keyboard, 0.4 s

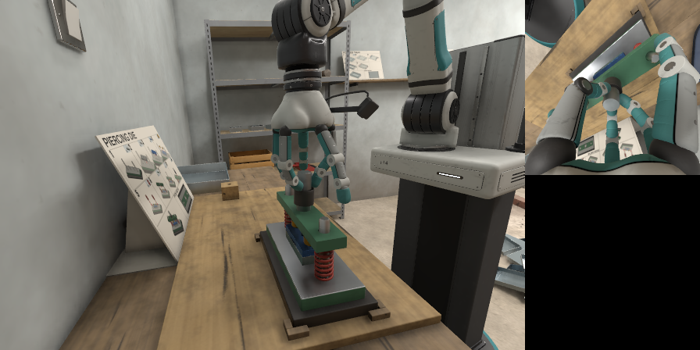R 66 122 402, 0 100 0, -99 0 -15, 18, tips 0 -18 146, 89 -29 145, 9 13 145, -11 13 145, -100 -32 140. Base. Camera 1112, -1 26 97, 100 6 0

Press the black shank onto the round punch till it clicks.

> r6 x15 ring 1 1 0
